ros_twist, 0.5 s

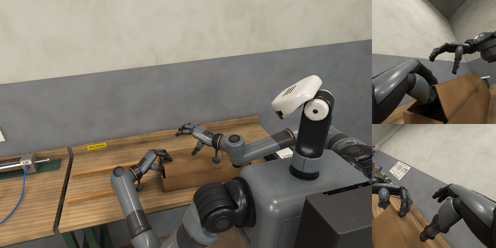R 524 189 1071, 56 49 -67, 50 44 75, 90, tips 17 -7 124, 28 100 125, 6 100 125, -17 100 121. L 519 275 997, 22 -85 -48, -46 34 -82, 3, tips 16 -34 123, 24 -53 123, 6 -54 121, -13 -54 119. Base. Camera -367 383 1688, 85 -19 -50, -24 -97 -5

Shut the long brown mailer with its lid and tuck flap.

right_twist: {linear: {x: 0.025, y: -0.021, z: -0.040}, angular: {x: -0.07, y: 0.09, z: 0.04}}
right_gripper: {position: 0.091}
right_thumb: {thumb_x: 0.000, thumb_y: 0.000, thumb_z: 0.000}
right_index: {index_x: 0.000, index_y: 0.000, index_z: 0.000}
right_middle: {middle_x: 0.000, middle_y: 0.000, middle_z: 0.000}
right_ring: {ring_x: 0.000, ring_y: 0.000, ring_z: 0.000}
left_twist: {linear: {x: 0.000, y: 0.000, z: 0.000}, angular: {x: 0.00, y: 0.00, z: 0.00}}
left_gripper: {position: 0.000}
left_thumb: {thumb_x: 0.000, thumb_y: 0.000, thumb_z: 0.000}
left_index: {index_x: 0.000, index_y: 0.000, index_z: 0.000}
left_middle: {middle_x: 0.000, middle_y: 0.000, middle_z: 0.000}
left_ring: {ring_x: 0.000, ring_y: 0.003, ring_z: -0.002}
cmd_vel: {linear: {x: 0.000, y: 0.000}, angular: {z: 0.000}}
